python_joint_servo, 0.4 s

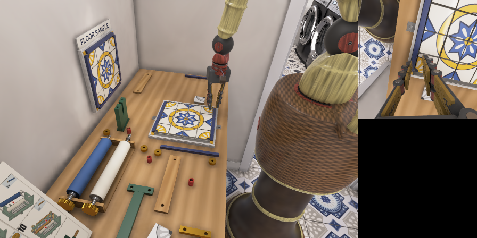R joints 11 15 43 112 2 10 51, 409 -72 72, 0 1 -100, 90 43 0, 24. Torso joints 369. Base. Camera 283 793 646, 25 -75 -62, -94 -34 3
arm.servo_j([0.196, 0.263, 0.747, 1.956, 0.034, 0.176, 0.896])
arm.gripper.move(0.024)
torso.move(0.369)
base.move(0.000, 0.000, 0.000)

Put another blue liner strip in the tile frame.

arm.servo_j([0.401, 0.346, 0.689, 1.824, -0.001, 0.284, 0.359])
